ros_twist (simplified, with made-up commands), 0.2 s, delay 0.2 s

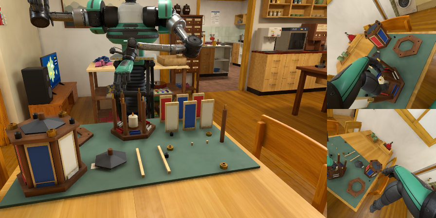R 443 -304 558, 0 1 -100, 94 35 1, 96, tips 15 -12 123, 21 106 124, 4 106 125, -13 107 122, -28 104 102. L 403 -19 210, 0 0 -100, -95 31 0, 39, tips 16 -21 125, 23 -75 125, 6 -75 125, -10 -40 66, -21 -39 60. Base. Camera 1429 158 468, -94 2 -34, 3 100 0

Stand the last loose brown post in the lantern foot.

right_twist: {linear: {x: 0.000, y: 0.000, z: 0.000}, angular: {x: 0.00, y: 0.00, z: 0.00}}
right_gripper: {position: 0.096}
right_thumb: {thumb_x: 0.000, thumb_y: 0.000, thumb_z: 0.000}
right_index: {index_x: 0.000, index_y: 0.000, index_z: 0.000}
right_middle: {middle_x: 0.000, middle_y: 0.000, middle_z: 0.000}
right_ring: {ring_x: 0.000, ring_y: 0.000, ring_z: 0.000}
right_little: {little_x: 0.000, little_y: 0.000, little_z: 0.000}
left_twist: {linear: {x: 0.083, y: 0.200, z: 0.025}, angular: {x: 0.00, y: -0.01, z: 0.09}}
left_gripper: {position: 0.037}
left_thumb: {thumb_x: 0.000, thumb_y: 0.000, thumb_z: 0.000}
left_index: {index_x: 0.000, index_y: 0.000, index_z: 0.000}
left_middle: {middle_x: 0.000, middle_y: 0.000, middle_z: 0.000}
left_ring: {ring_x: 0.000, ring_y: 0.000, ring_z: 0.000}
left_little: {little_x: 0.000, little_y: 0.000, little_z: 0.000}
cmd_vel: {linear: {x: 0.000, y: 0.000}, angular: {z: 0.00}}
